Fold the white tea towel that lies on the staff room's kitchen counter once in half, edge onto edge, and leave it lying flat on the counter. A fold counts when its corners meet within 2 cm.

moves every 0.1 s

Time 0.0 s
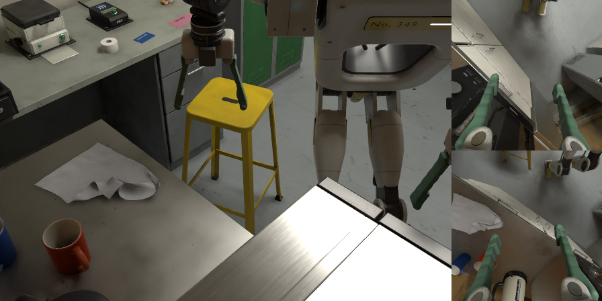C541 R488648456500600500600500498124e461555523 L602664398500600500600500498124e663576437

R500500500500500500493
R494504498500495500500
R484510496499488500480
R473515493498480500500e496505503
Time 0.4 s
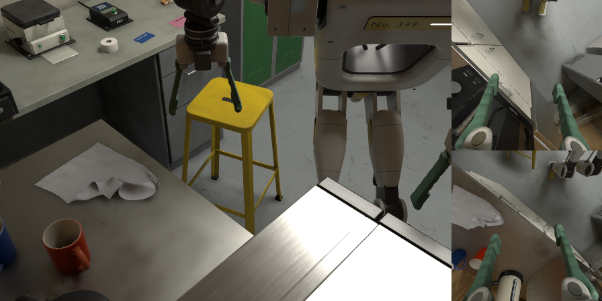C541 R484651454500600499599500510124e460557523 L602664398500600500600500498124e663576437

R463519490498472500468e498502503
R458519489497468501500e496505502
R457518489497468501460e492510500
R457517489497468502467
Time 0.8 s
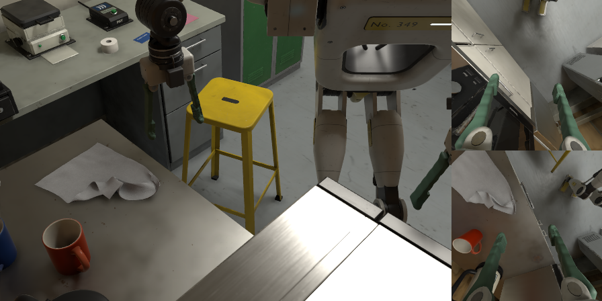C541 R466659450502600496584501554091e458559524 L602664398500600500600500498124e663576437

R457518489497467503468
R457520488497467503500
R457522488497467503487
R457526489497468503500
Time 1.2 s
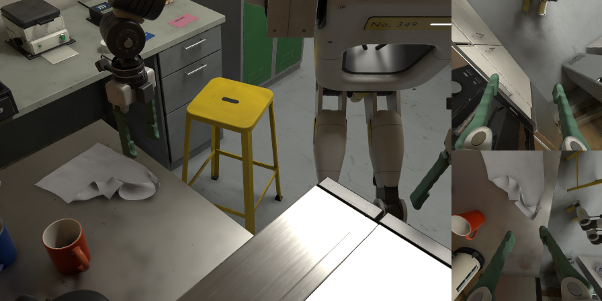C541 R448668445501600493549505587056e454564521 L602664398500600500600500498124e663576437

R457530489497468503500
R457536488496467503500
R458541488496467504500
R464539490497473504500
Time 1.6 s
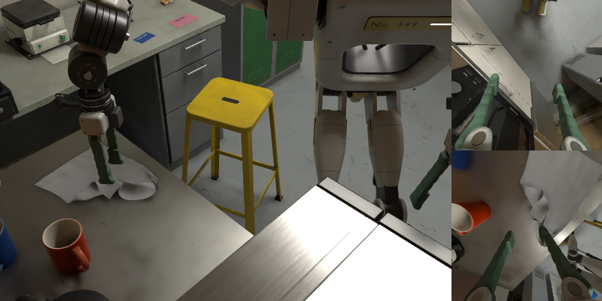C541 R430684440502599490503510599056e450572514 L602664398500600500600500498124e663576437

R474531493498481503500
R486519496498489502500
R495508498
R499501499499499501500
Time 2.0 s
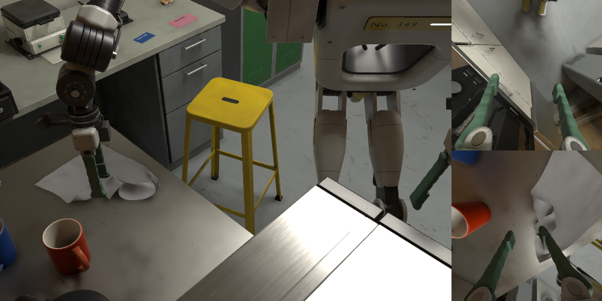C541 R424691439502599488489512599056e448577509 L602664398500600500600500498124e663576437

hold
hold
R503511495
R507528488
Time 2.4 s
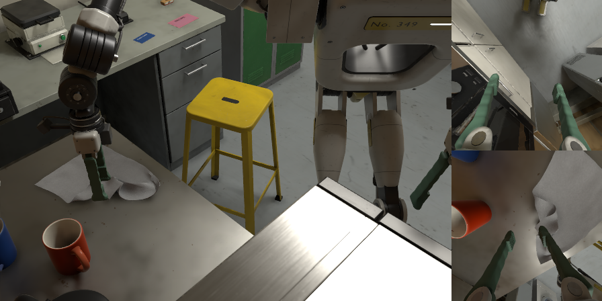C541 R425694437502599488488512599056e448578509 L602664398500600500600500498124e663576437

R506534488
R502528493
R500520498
R501517501
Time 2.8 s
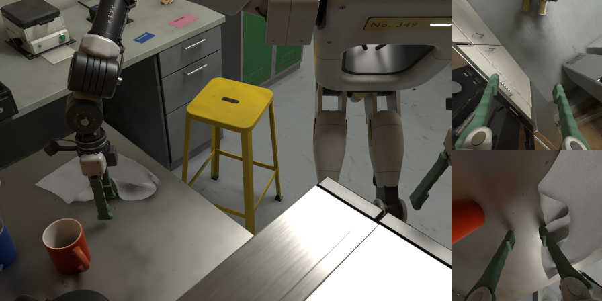C541 R426706434502599488488512599056e446585503 L602664398500600500600500498124e663576437

R501512501
R500506499
hold
hold
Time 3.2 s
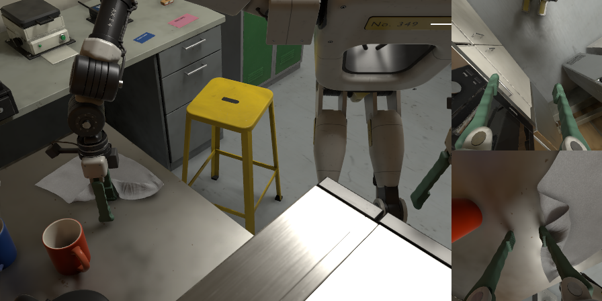C541 R426707435501599489488511599057e445586502 L603664398500600500600500498124e663576437

hold
R500505498
R503503490
R506501480
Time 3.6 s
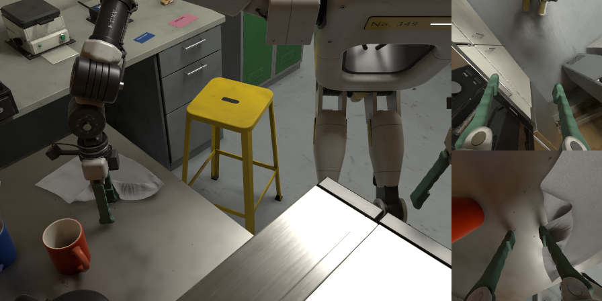C541 R427707432501599489488511599056e446586500 L602663399500600500600500498124e663576437

R507500475
R508500475
R509500476
R509501476
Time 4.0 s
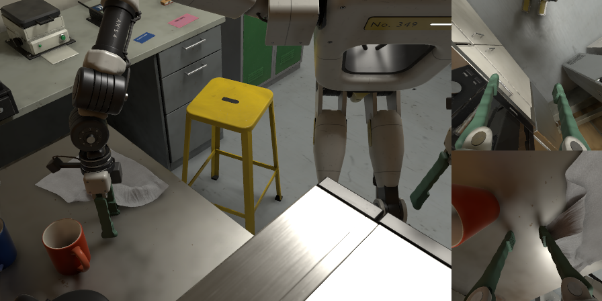C541 R431707422501599489488511599056e449586492 L602664398500600500600500498124e663576437

R508501476
R508501476
R507501476
R508501476
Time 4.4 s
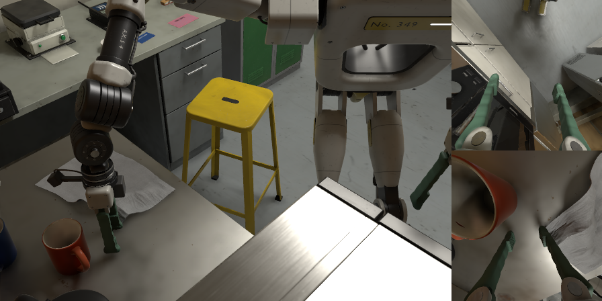C541 R434707411501599489488511599056e453587482 L602664398500600500600500498124e663576437

R508501476
R508501476
R508501476
R507501477
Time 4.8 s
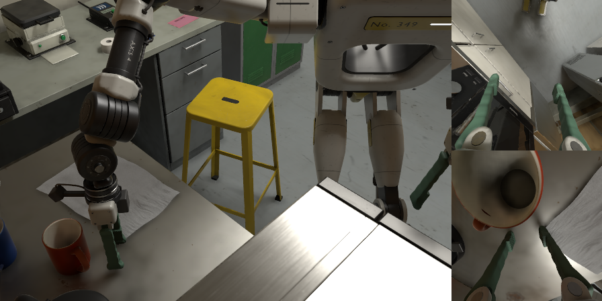C541 R438707401501599489488511599056e458588473 L602664398500600500600500498124e663576437

R504501486
hold
R500501500
hold
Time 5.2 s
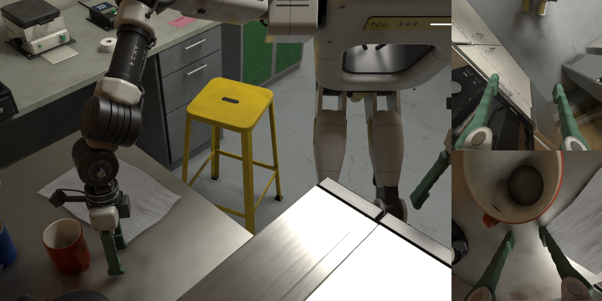C541 R439706399501599488488512599056e459589471 L602664398500600500600500498124e663576437

R500500500
R500494500
R499485501
R498475507
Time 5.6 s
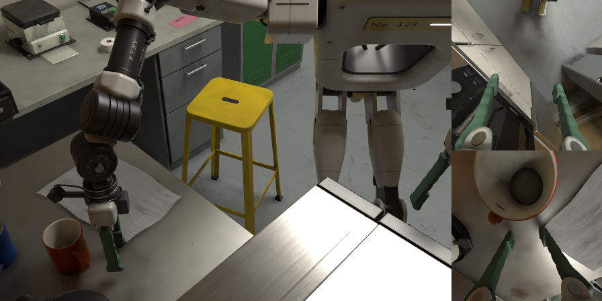C541 R438702399501599488488512599056e459587472 L602664398500600500600500498124e663576437

R495471514
R493480521
R490493529501500500500
R486499538502500500500
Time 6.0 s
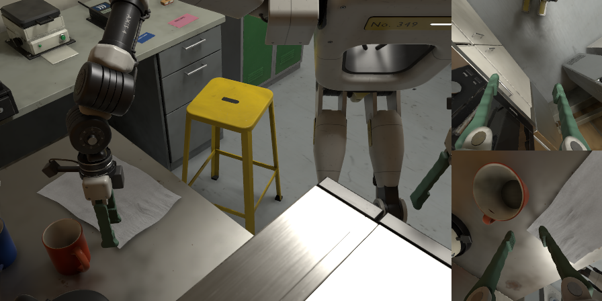C541 R435695410501599488488512599056e456581482 L602664398500600500600500498124e663576437

R483498547503500500500
R483496551e488491538
R484496552502499500500e490491539
R483496552503499500500e491494539
